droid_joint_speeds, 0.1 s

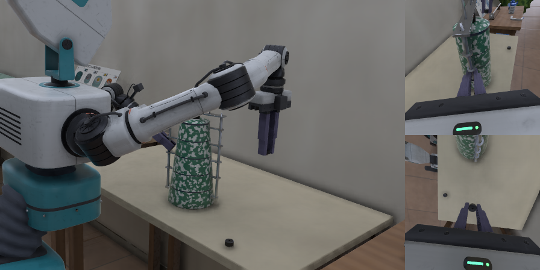R joints 127 43 -117 73 -65 97 -65, 524 -328 232, 1 0 -100, 100 2 1, 23. L joints 39 23 -27 130 -123 87 4, 449 6 173, 42 -70 -58, -86 -52 0, 8. Torso joints 242. Base. Camera -464 -1113 588, 66 70 -25, 74 -67 6

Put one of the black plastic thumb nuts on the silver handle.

[0.24, -0.23, 0.20, 0.08, 0.22, 0.27, 0.38, 1.00, 0.00, 0.00, 0.00, 0.00, 0.00, 0.00, 0.00, 1.00, -0.001, 0.000, 0.000, 0.00]
